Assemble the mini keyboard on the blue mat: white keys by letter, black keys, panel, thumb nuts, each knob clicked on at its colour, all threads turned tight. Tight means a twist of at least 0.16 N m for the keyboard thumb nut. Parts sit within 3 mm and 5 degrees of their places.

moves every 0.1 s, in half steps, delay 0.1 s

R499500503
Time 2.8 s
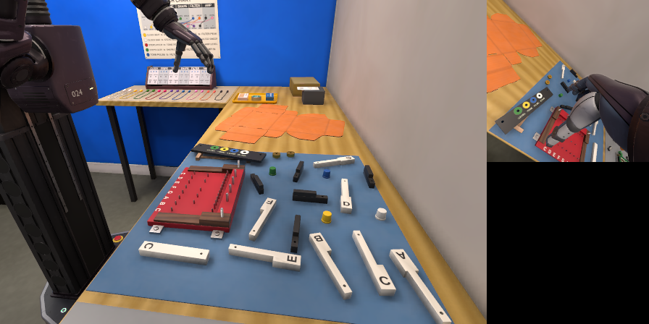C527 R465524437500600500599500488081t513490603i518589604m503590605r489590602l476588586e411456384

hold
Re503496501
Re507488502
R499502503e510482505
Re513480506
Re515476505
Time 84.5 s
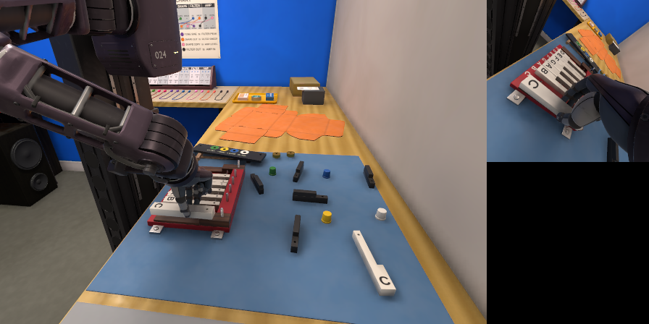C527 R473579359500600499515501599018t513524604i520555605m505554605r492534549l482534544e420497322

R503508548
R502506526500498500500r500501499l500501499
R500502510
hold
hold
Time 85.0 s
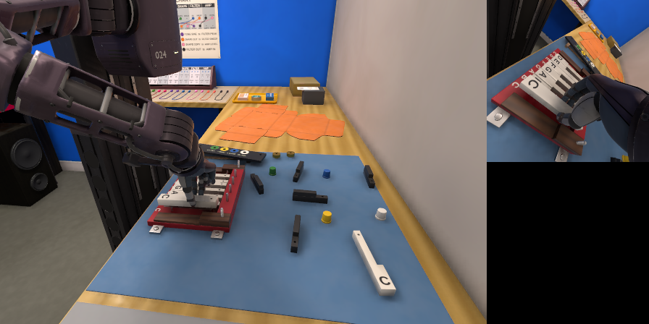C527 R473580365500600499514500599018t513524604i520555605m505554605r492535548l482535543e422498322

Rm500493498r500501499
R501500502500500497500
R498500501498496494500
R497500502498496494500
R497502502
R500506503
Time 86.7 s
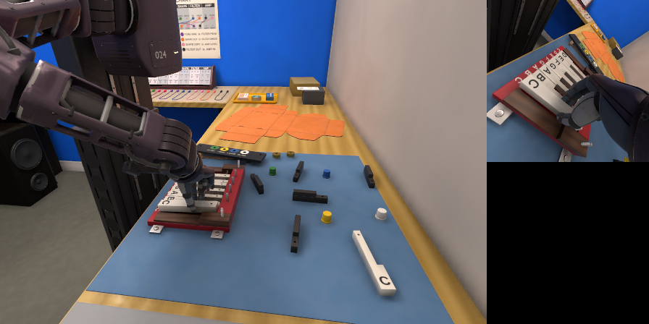C527 R472583365504600499512501599018t513524604i520554605m505554605r492536547l482535543e423499323

Rt500504499i500498499m500498499
R498498501t500499500i500501500m500501500r500499500
Rt500497500i500503500m500503500
R500496503t500496500i500504500m500504500
R501494502
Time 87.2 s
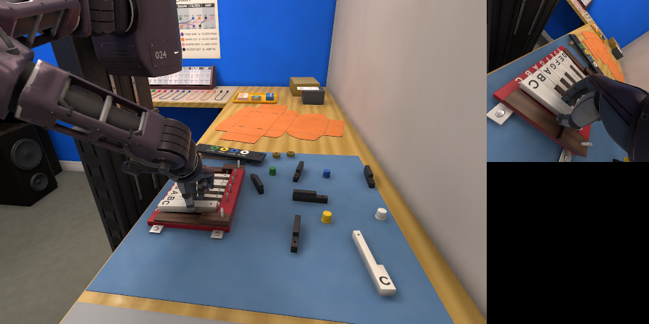C527 R472583365504600499512501599024t512521604i520558605m505557605r492535547l482535543e422499323

R501490502m500502500r500500501l500499501
R501484502r500499505l500498505
R501476502500502500500l500499504
R515472496500508500500l500499502
R533472491502518499500r500500502l501499502
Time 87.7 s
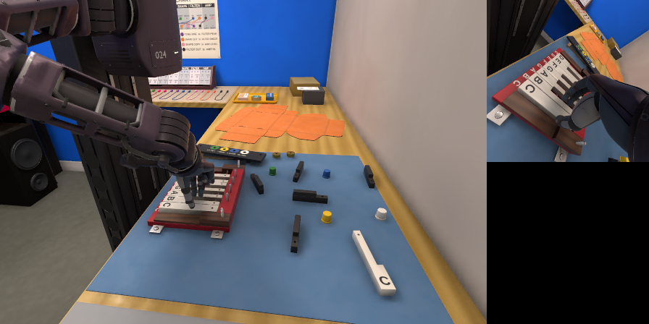C527 R474578364504600499516501599028t512519604i520559605m505559605r492534552l482533547e421497322

R563476481503532500500l501499503e522490499
R589482472503546500500r500500502e539488499
R603490468501554502500e550492500
R607494466500556500500r500500502l500500501
R609496466500558500500
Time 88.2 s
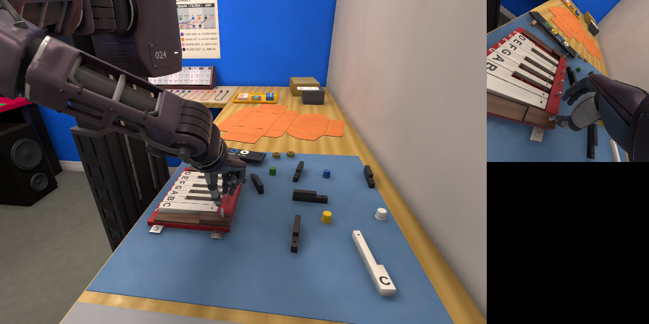C527 R494575358503600499550499587028t512519604i520559605m505559605r492534554l482533549e430496323

R608498465500558500500
R611498465502558499500
R609500466502558499500e577490517
R609500466500558500500
R610500463500558500500
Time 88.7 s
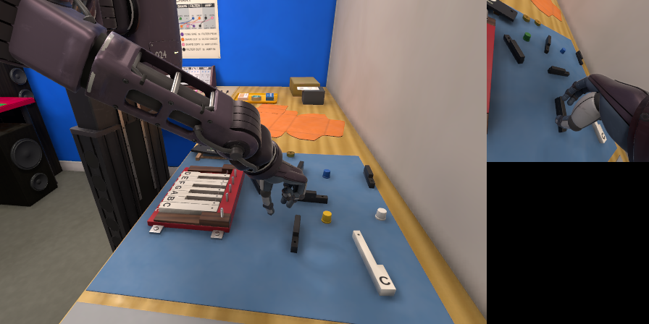C527 R521575349502600500585499553028t512519604i520559605m505559605r492534555l482532550e448494326

R610500463500558500500e582500534
R608504465500558500500e579514539
R605510467500558500500e579524546
R598518467498554501500e582524556
R573524478497540500500
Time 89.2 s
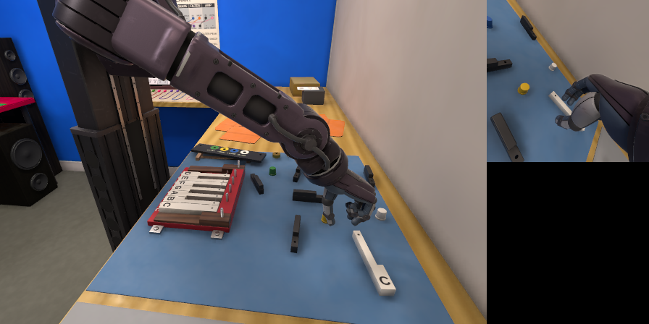C527 R549577339500600501600500503028t512519604i520559605m505559605r492534555l482532550e468497336

R545528487497526500500
R520520493
hold
hold
hold
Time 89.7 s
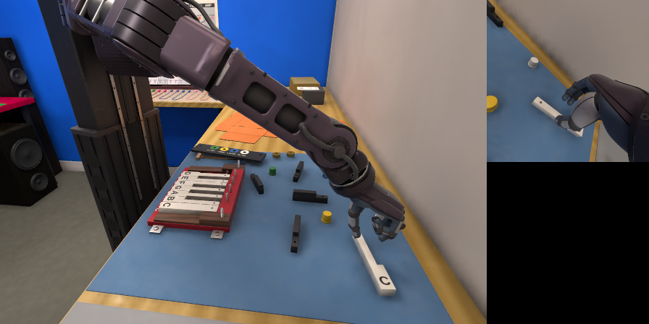C527 R553580337501600500600499496028t512519604i520559605m505559605r492534555l482532550e474501342

hold
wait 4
R498520504t500502500m500499500
R498538504t501507499i500497500m500496499r500500499l500500499
R498544504t500502500i500499500m500499500r500499500l500501500
R500532503500500500500t500507499i500497500m500496499r500500499l500500499
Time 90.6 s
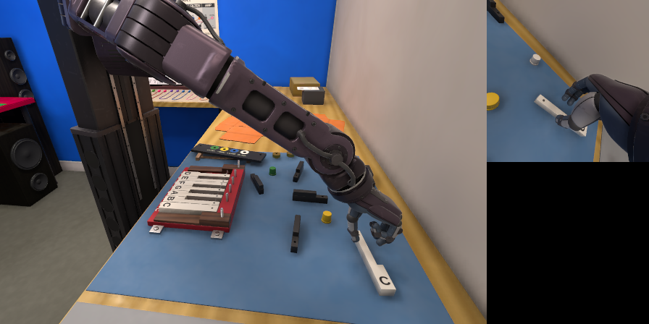C527 R553585338500600500600500496022t513523604i520558605m505557605r492534555l482533550e474507344

R500518503t500501500i500499500m500499500r500500501l500500501
Rt500506498i500497499m500497499r500500499l500500499
Rt500497501i500500501m500501501r500500501l500500501
Ri500500501
hold
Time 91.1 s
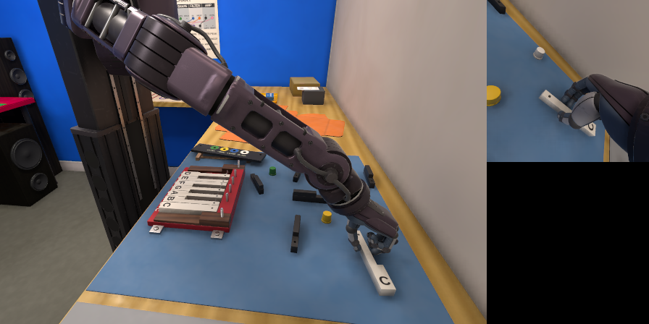C527 R553589338500600500600500496018t513526604i520556605m505556605r492534555l482533550e474509345

R498498501t500504500i500493500m500495500
R498500501
Rt500505500i500493500m500494500
Rt500504500i500493499m500494500
Rt500499500i500498499m500494500
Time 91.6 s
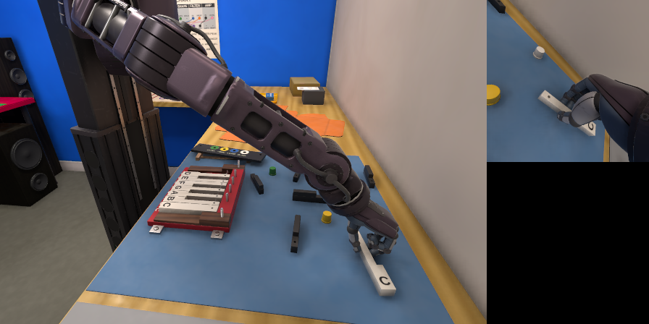C527 R553589338500600500600500496011t513527605i520550606m505551606r492534556l482533550e474510345

Rt500504499i499497499m500498499
Rt501511496i499495498m500497497r500500498l500500498
Rt502517494i498493497m500495496l501500498
R500488503t502517494i498492497r500500497
R500468503t502515495m499493497l501500498
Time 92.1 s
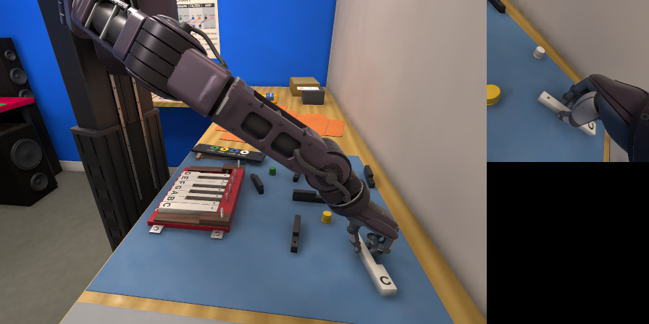C527 R553589338500600500600500496008t513528604i520548605m506549605r492534554l482533549e474509345

R495442504500506500500i499491497r500500498
R482422506500516500500r500500498l500500498e487408470
R468422511501528502500r500500498l500500498e478410467
R461442514501536502500e465446466
R462464516500540500500r500500498l500500498e463484470
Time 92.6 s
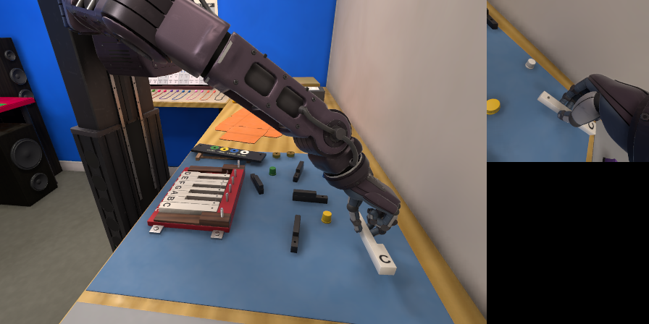C527 R548573339500600500598500480008t513528604i521548605m505549605r492534551l482533546e470492338

R464480515500540500500e468504477
R464488515500540500500
R462494513500540500500r499501498l500501499
R462496513500540500500
R461498514500538500500
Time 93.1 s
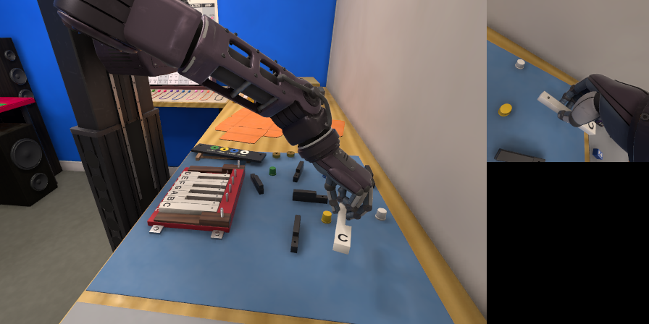C527 R539570342500600500585500448008t513528604i521548605m505549605r492534548l482534544e463493333

R461500514500538500500
R464500515500538500500
R468498514498534501500
R474498512498526501500
R483498508500516500500e503494500
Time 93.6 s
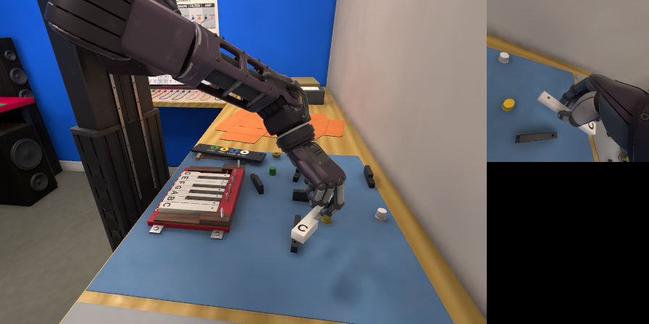C527 R531570344500600500568500426008t513528604i521548605m505549605r491535548l482534544e462495333

Re503492500
hold
hold
R500500503
hold
hold
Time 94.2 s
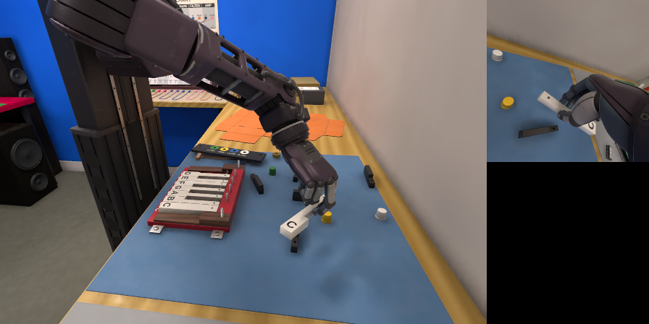C527 R530570345501600500564500423008t513528604i521548605m505549605r491535548l482534544e463494333

B498502500
B491508500
B480516501
B469524501
B461531501
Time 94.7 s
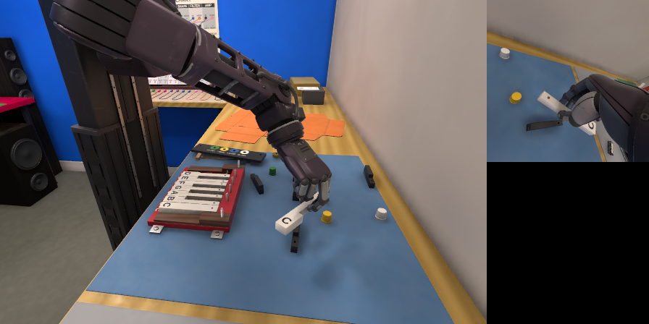C527 R525571355500600500564500423008t513528604i521548605m505549605r491535548l482534544e458494341

B456536501
B451540501
B449541501
B450540501
B454538501
